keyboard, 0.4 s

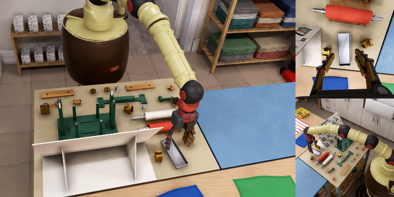R 224 942 771, 0 100 0, 91 0 41, 73. Base. Camera 1017, 7 68 73, 99 -11 0

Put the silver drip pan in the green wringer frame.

> d1 f36 s6 x26
